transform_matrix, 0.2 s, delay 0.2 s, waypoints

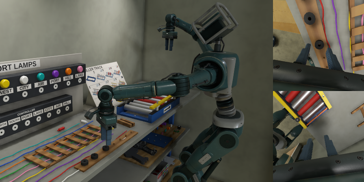R 371 -219 1207, 0 -1 -100, 83 -56 0, 32. L 409 652 880, 0 0 -100, 78 -63 0, 44. Base. Camera -39 1488 1365, 34 -90 -27, -93 -36 4
right matrix: 0.563 0.827 -0.002 0.371 0.827 -0.563 -0.005 -0.219 -0.005 0.001 -1.000 1.207; gripper: 0.032
left matrix: 0.630 0.776 -0.002 0.409 0.776 -0.630 -0.002 0.652 -0.003 0.000 -1.000 0.880; gripper: 0.044
base: 0.000 0.000 0.000

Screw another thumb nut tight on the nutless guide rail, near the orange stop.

right matrix: 0.562 0.827 0.001 0.371 0.827 -0.562 0.001 -0.219 0.001 0.000 -1.000 1.207
left matrix: 0.633 0.774 0.001 0.410 0.774 -0.633 0.000 0.651 0.000 0.001 -1.000 0.871
